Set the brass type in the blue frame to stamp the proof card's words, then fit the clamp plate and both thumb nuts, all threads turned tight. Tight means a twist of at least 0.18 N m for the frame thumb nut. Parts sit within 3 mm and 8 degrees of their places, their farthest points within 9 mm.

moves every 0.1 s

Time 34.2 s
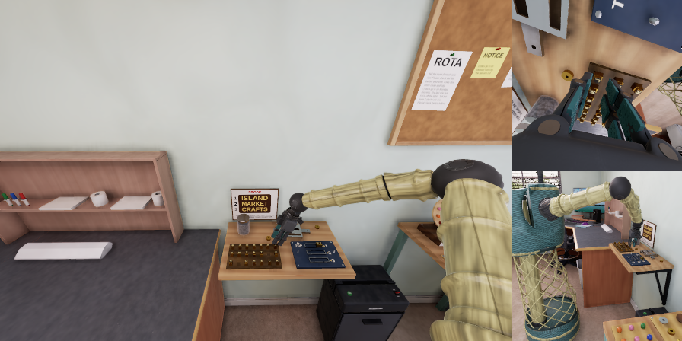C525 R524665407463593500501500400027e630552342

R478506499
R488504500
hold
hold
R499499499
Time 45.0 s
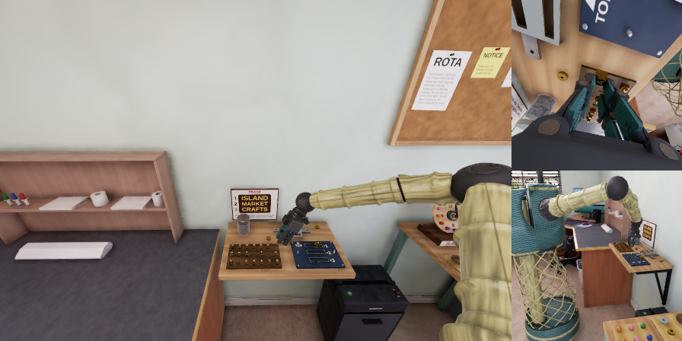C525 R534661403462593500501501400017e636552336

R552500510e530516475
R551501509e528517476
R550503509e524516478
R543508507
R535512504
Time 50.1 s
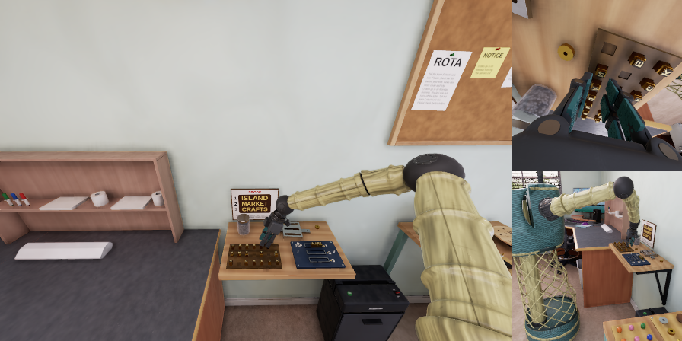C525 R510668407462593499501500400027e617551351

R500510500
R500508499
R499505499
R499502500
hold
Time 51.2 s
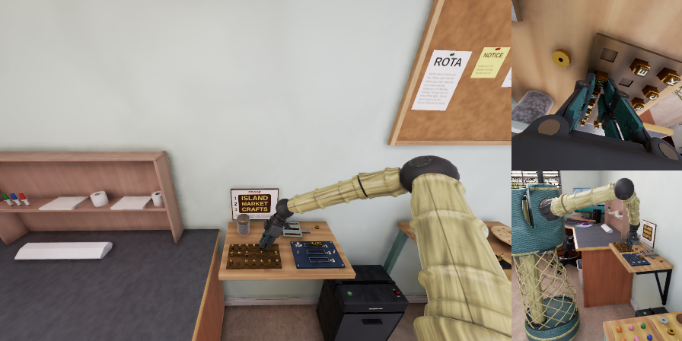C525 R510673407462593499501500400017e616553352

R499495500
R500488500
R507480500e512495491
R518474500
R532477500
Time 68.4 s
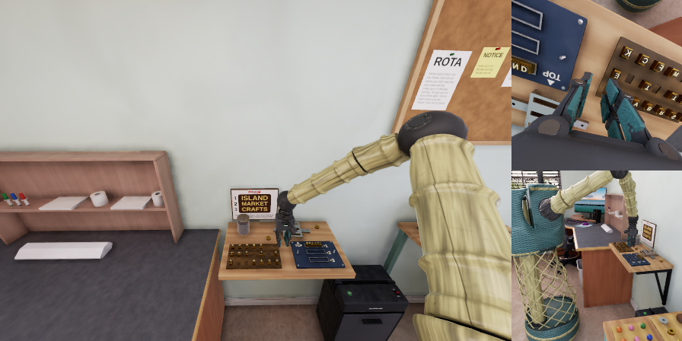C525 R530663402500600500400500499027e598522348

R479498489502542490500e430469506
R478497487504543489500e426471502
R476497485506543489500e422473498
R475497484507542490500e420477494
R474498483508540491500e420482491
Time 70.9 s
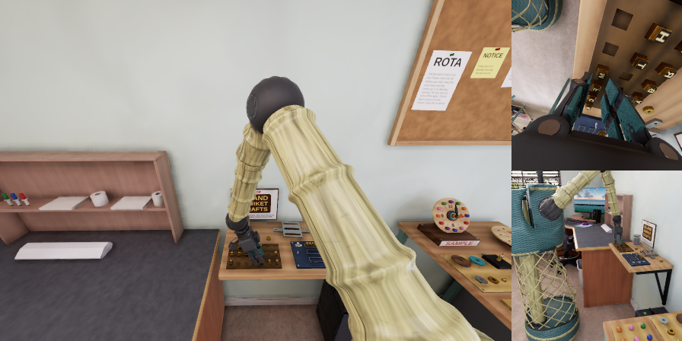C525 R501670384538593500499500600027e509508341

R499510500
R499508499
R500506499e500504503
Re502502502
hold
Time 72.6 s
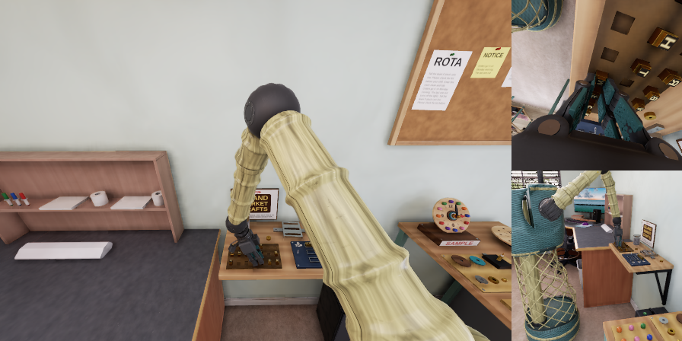C525 R501673385538593500499500600017e507511343

hold
hold
R500495500
R500488500
R504480501499496501500
R512474503496489503500e537479499
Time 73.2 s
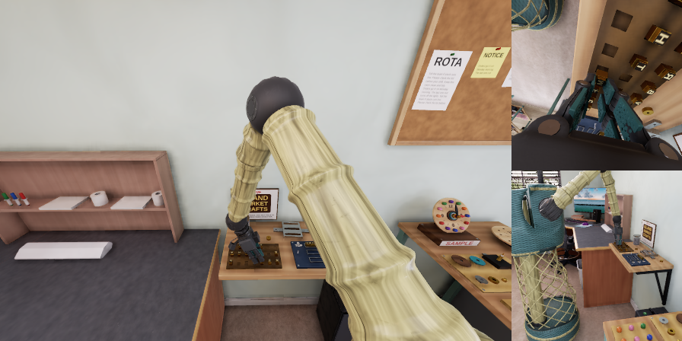C525 R502668385537593501496501600017e510507341

R522475507493480506500e559481505
R531485510490472508500e574490511
R533494511489467508500e580500514
R532499511490464508500e581506514
R530501511491462509500
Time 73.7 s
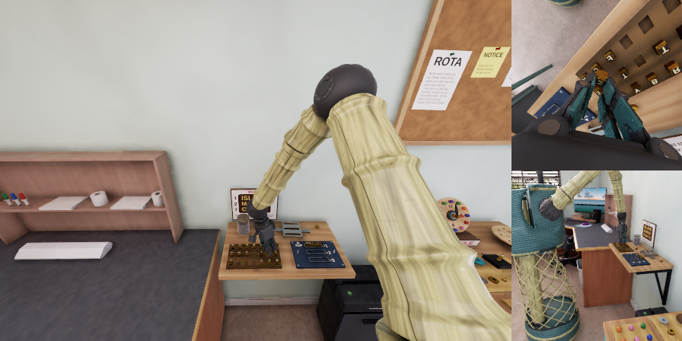C525 R517661390524597501445513582017e549503346

R528501509492462509500
R528502509493460510500e581521502
R527502508495459510500e583526498
R527501507497458510500e580530494
R526500506498458510500e575530489
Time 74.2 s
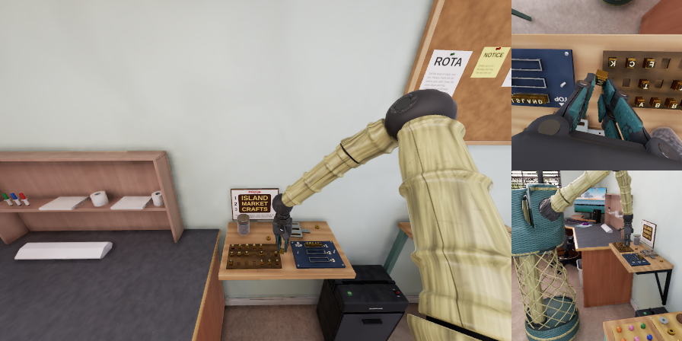C525 R532662394505600501402505519017e593515345

R524500505500460510500e570532486
R524500504501460510500e567534482
R524499503503460510500e563536479
R526499502505460509500e560537475
R526499502506461509500e555538473
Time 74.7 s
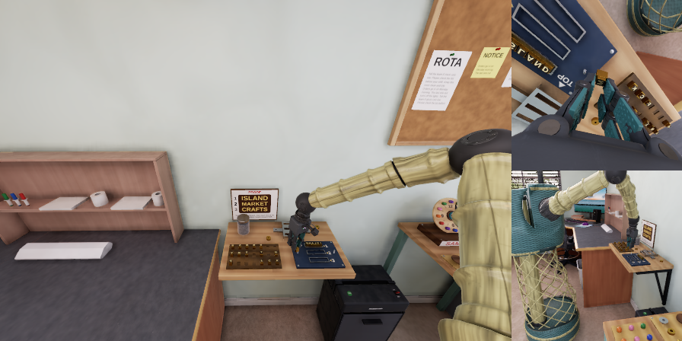C525 R545661397486599501417488445017e629534334

R527499501506462509500e551539471
R527498500508463509500e547539469
R529498500509464509500
R532500500510465509500
R534503500511466509500
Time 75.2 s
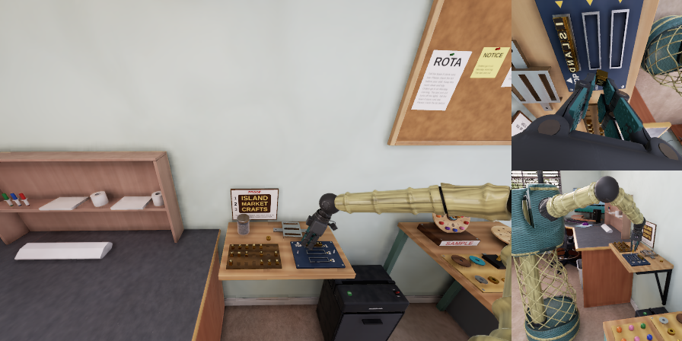C525 R562661397469595500474492404017e654555317

R534509500509475507500
R531514500506485504500
R522515501503493501500
R512512501
R504506500
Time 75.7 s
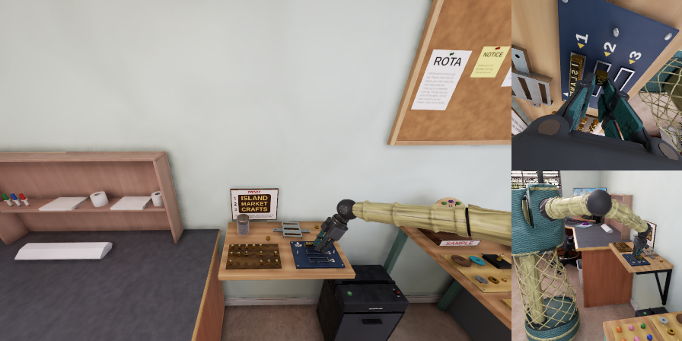C525 R576667398462592500500500400017e661567307

hold
hold
hold
hold
hold
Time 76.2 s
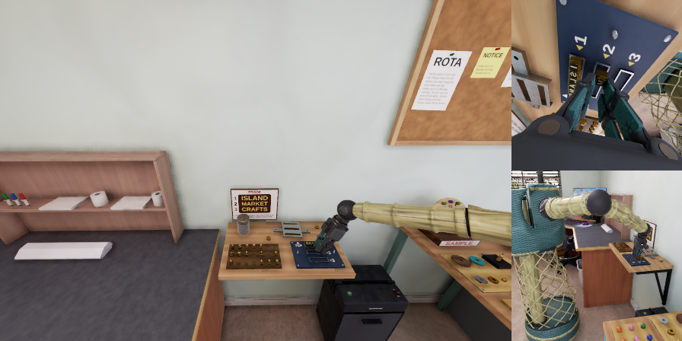C525 R576668397463593500500500400017e663567307

R502501500
R503501500500499500500
R501501500
R500502500
hold
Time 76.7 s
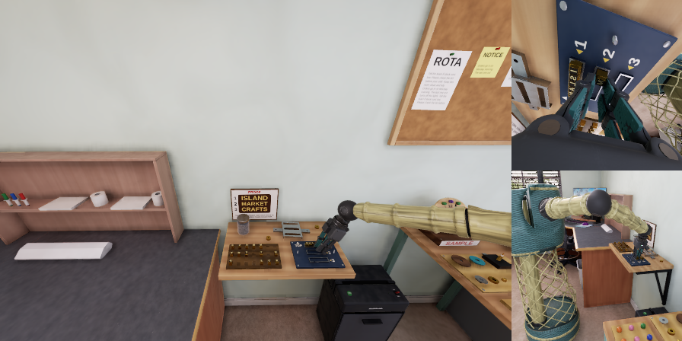C525 R577669398462593500501500400017e662567307

R499500500
R499500499
R499501498
R500503499
R500505500e500504501
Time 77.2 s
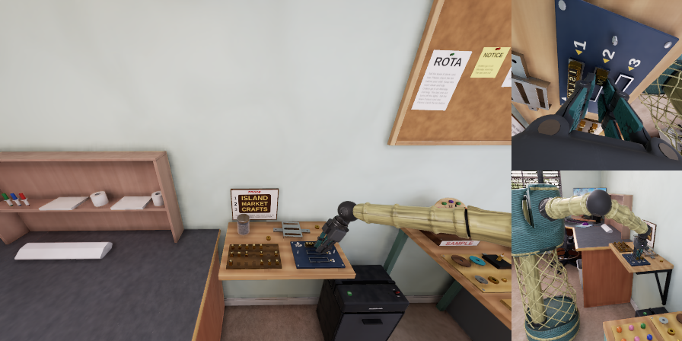C525 R577670398463593500501501400017e662567307

R500504500
hold
hold
R500500499500500500510
hold
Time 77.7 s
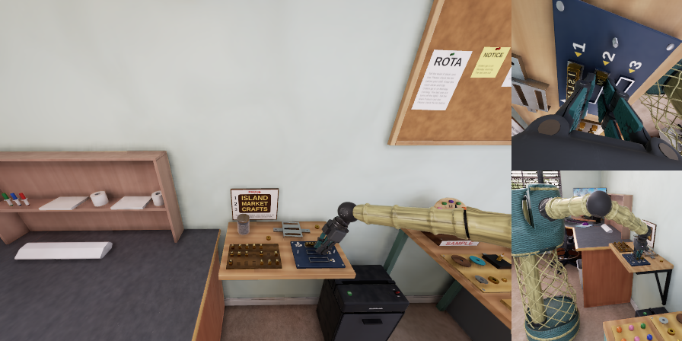C525 R578671398462593500501500400017e662568307

hold
hold
R499495500
R498487500
R491481502498506498500
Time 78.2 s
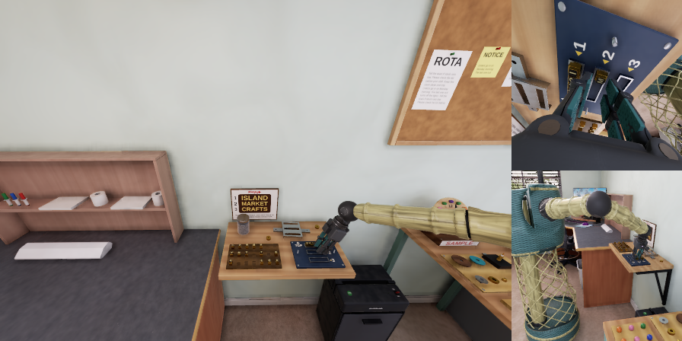C525 R578668398462593500501500400027e663568306

R479480506494516496500
R469485509491525493500
R464492511489532491500
R464497511489536490500e457460541
R466499510491538490500e455463538
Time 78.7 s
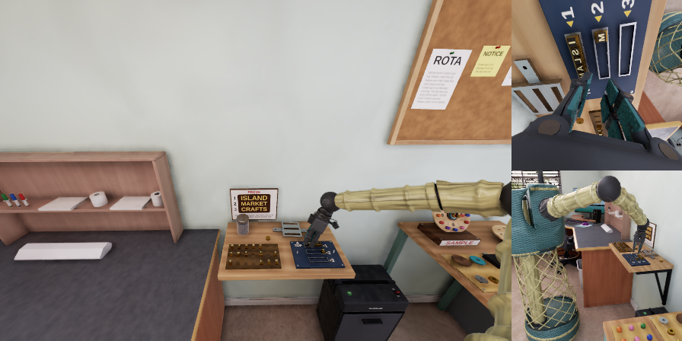C525 R562662402474597500453487413027e646550323

R469501509492539490500e451464536
R473501509493540490500e448464533
R476502509494541490500e443465531
R476501507496543489500e439465528
R474499505498543489500e436467524
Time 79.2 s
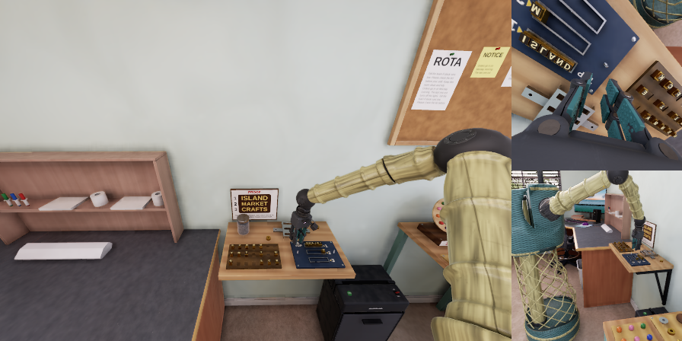C525 R548664407493600500404493472027e617531341

R473498504500544489500e433467520
R475498503501544489500
R475498502503544490500
R474498500505543490500e424475509
R472497498507543489500e421479505
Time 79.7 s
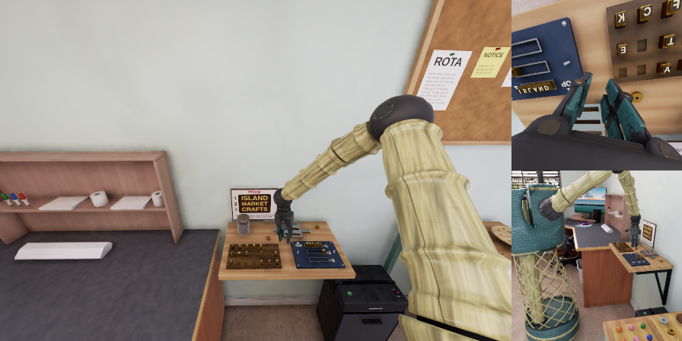C525 R534663409513599500415511552027e578515350

R470497497508542489500e418483502
R467498496509541490500e416488498
R466501496511540490500e417494495
R468505496511536491500
R469507496510531492500
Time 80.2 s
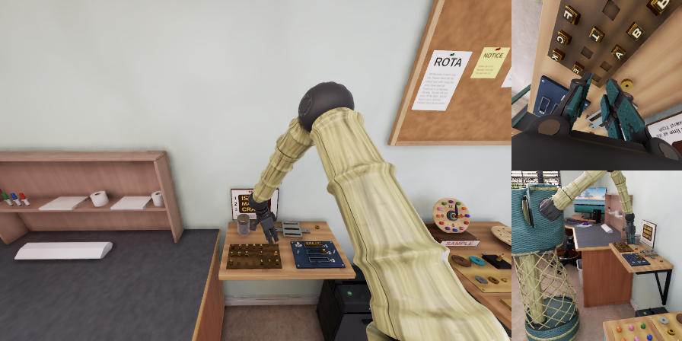C525 R517664407532595501477507597027e534510350

R476508498508522495500
R483508499505512497500
R493505500502505499500
R498502500
hold
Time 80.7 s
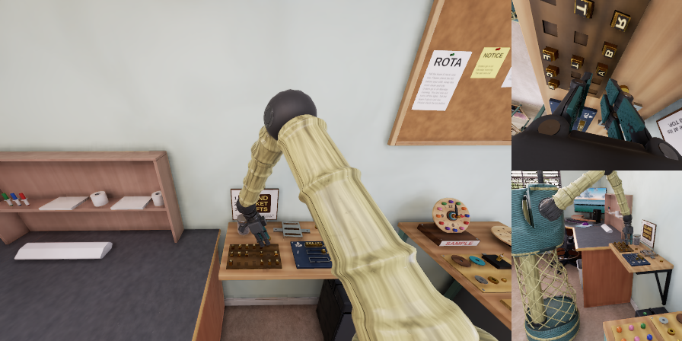C525 R510667407537593500499500600027e518513349

hold
R500504499
R501509499
R501511500
R500510500e499508505
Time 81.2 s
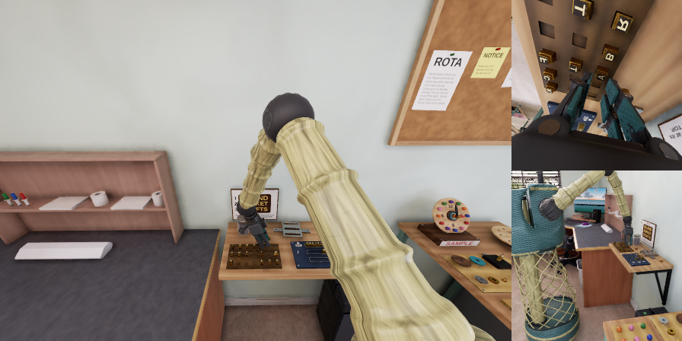C525 R510670407537593500499500600027e517515350

R499508499e499506504
R499505500e499504502
Re499502501
R500500500
hold
hold
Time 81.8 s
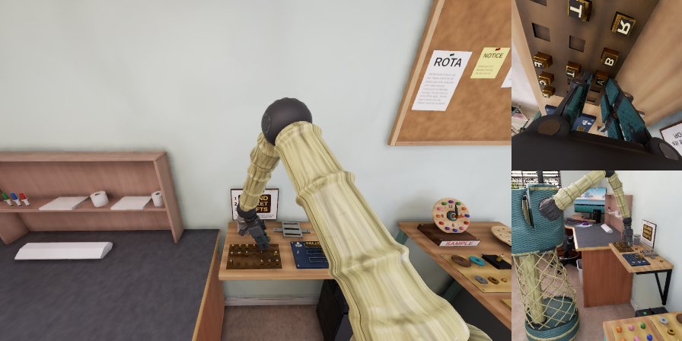C525 R510673407537593500499500600027e517517351

R500500500500500500482
hold
hold
hold
R499498499
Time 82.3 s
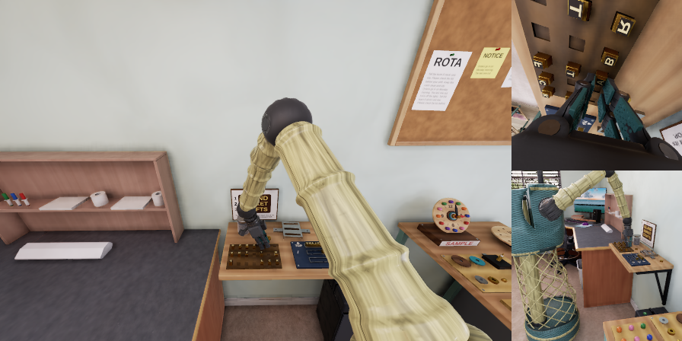C525 R510673407537593500499500600017e517517351

R500492500
R501484500500499500500
R507477500497492502500e523483495
R514474500494484504500e543480497
R524479501491474507500e563484502
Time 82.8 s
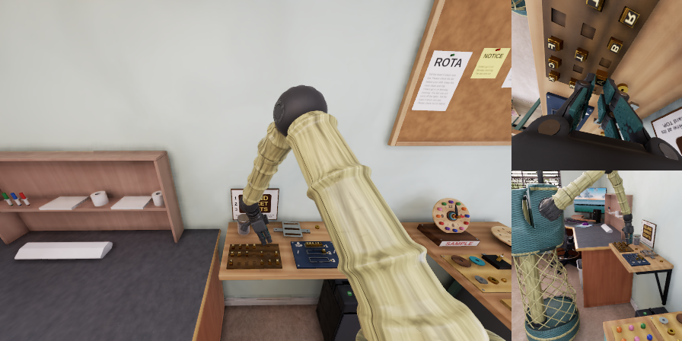C525 R513664407535594501487504599017e527510349

R529488502488466509500e575493506
R530496502488461510500e582502507
R527500501490459510500e581509505
R526501500492458510500e580514502
R525501500493459510500e578519499
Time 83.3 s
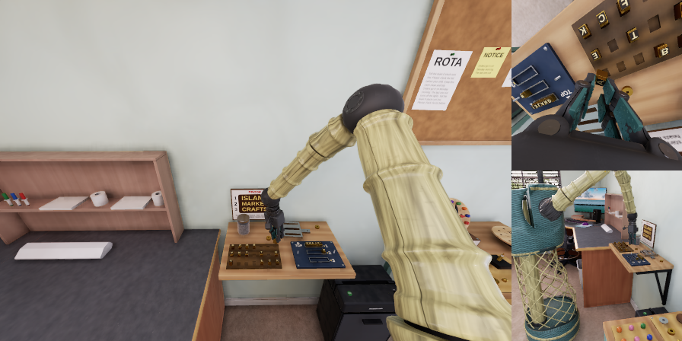C525 R527661408517599501423512563017e569511350

R523501499494458510500e576522495
R522502498496457510500e573525491
R521501497498457510500e572527487
R521500496500458510500e568530484
R521499495501458511500
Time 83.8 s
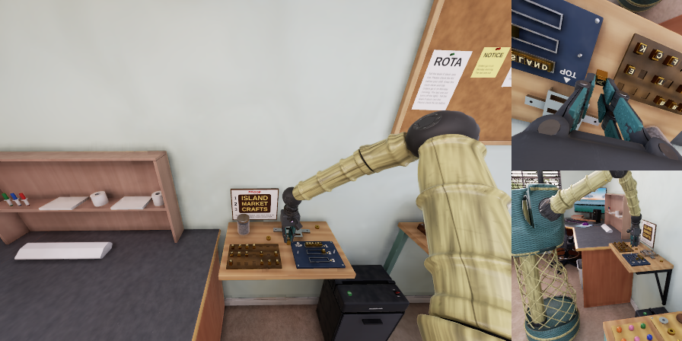C525 R539661406497600501401497487017e608525344

R521499493502457511500
R522499493505458510500e559534475
R522499492506460510500e555536473
R524498491507460510500e552537469
R526498490509460510500e550538465
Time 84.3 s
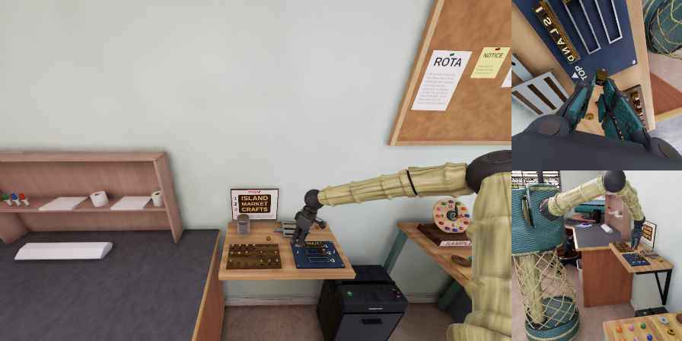C525 R552661403478597500441487420017e640545329

R528499490511461510500e546540464
R530502490512463510500e542540462
R531507491510470508500e533537467
R530512494507480505500e523531475
R524514497503490502500
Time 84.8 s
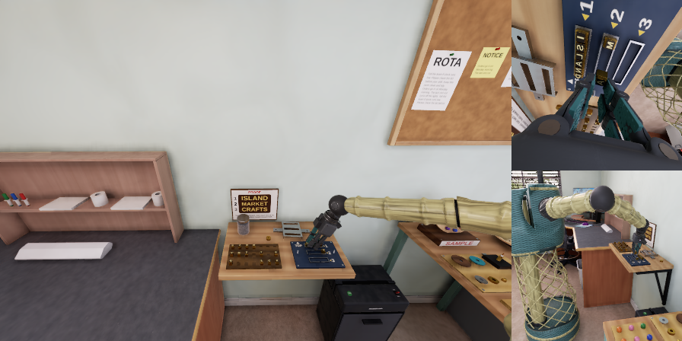C525 R568663398463593500498499400017e659565311

R516514498
R507509499
hold
hold
R499499500
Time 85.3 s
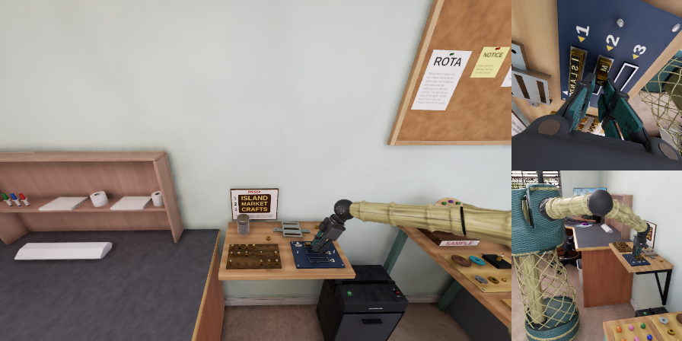C525 R573667398463593500501500400017e661567309

hold
R501501500
R502502500
R502503499
R501502499
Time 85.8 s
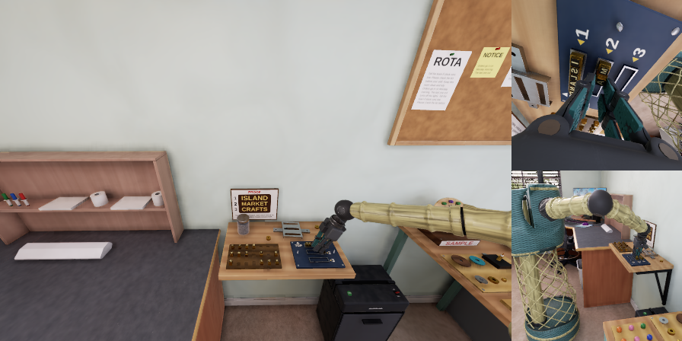C525 R574668398462593500501500400017e661568309

R500502500
hold
hold
R500500498
R500502498
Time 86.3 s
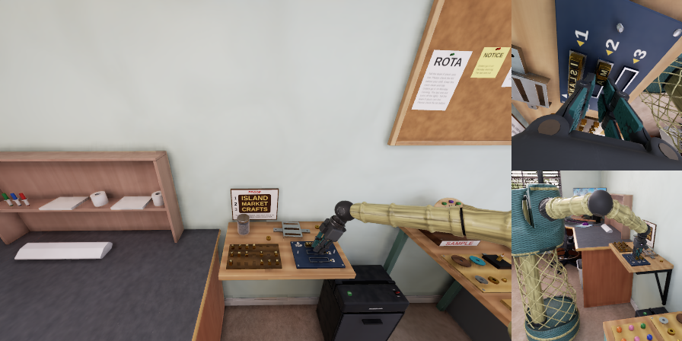C525 R574669398462593500501500400017e661568309

R500505499
R500506500500500500500
hold
hold
R500501499500500499510
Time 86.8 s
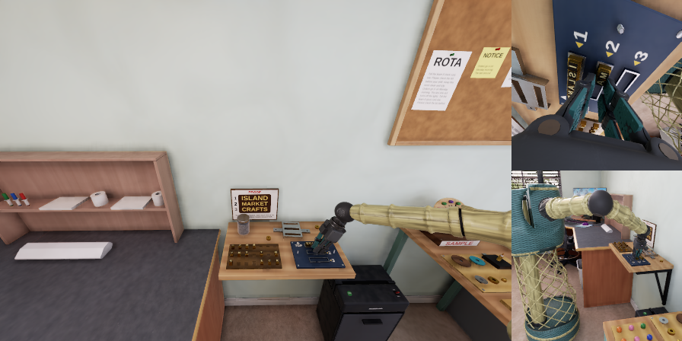C525 R574671398462593500501500400017e661568309

hold
R499500500500500500500
R499499500
R499498500
R498492499
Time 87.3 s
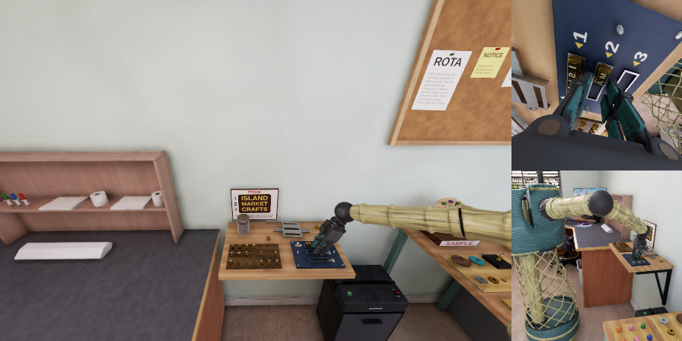C525 R574670398463593500501500400027e661568309

R495485500
R482481501
R468482503
R456489504e478482528
R447496505
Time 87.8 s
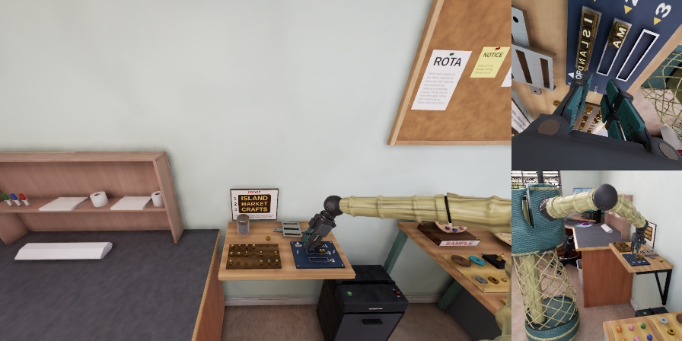C525 R559663399463593500501500400027e655562316

R445498505
R445499505
R447499504e464486534
R447500505e462488533
R446500505e460489532
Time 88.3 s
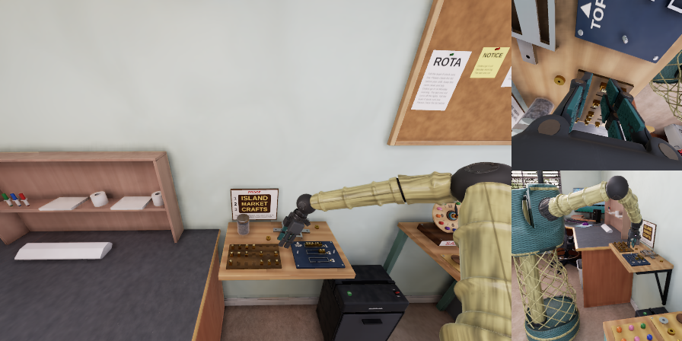C525 R529663402463593499501500400027e636551336

R445499505e458489531
R445499505e457490529
R446499505e456492527
R447500505e456494525
R448501505e456496523
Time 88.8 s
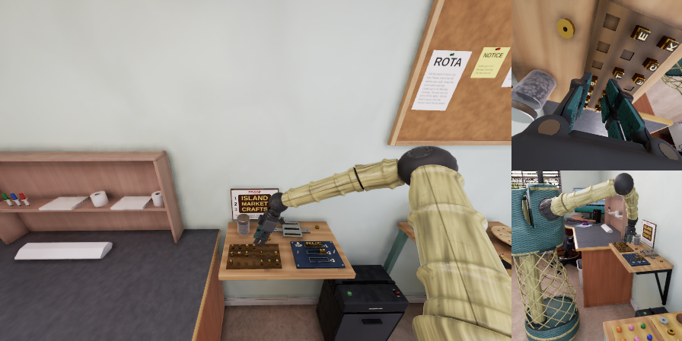C525 R500663405463593499501500400027e612546352

R453504504e459499520
R460506503e464502517
R472506502e475503512
R483506502e485503507
R492503501
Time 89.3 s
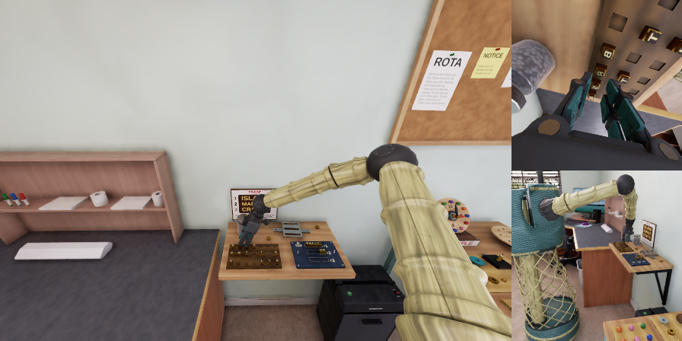C525 R484666406463593499501500400027e595547360

R497500500
hold
hold
R501505500
R501510500
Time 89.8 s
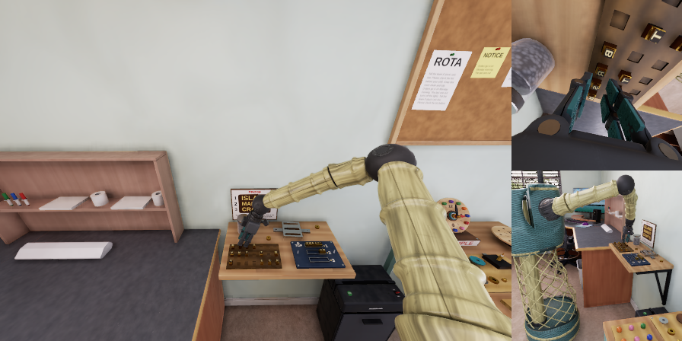C525 R484668407462593500501500400027e594547361

R500512500
R500511500
R500508500
R500505500
hold
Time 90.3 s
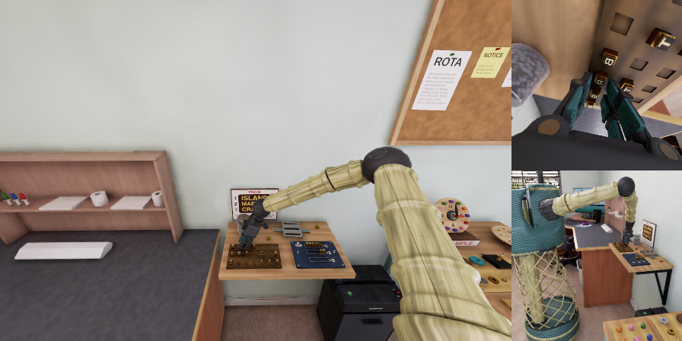C525 R484672407462593500501500400027e593550362

hold
hold
R499500499500500500482
hold
hold
hold
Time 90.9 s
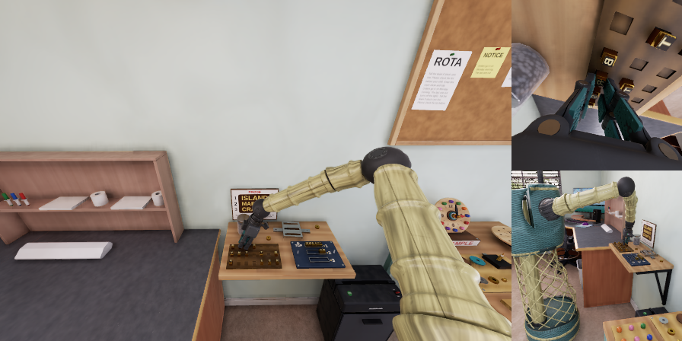C525 R484672407462593500501500400017e593550362

R500495500
R500488500
R506480499
R517475498e522489488
R532477496e535493483
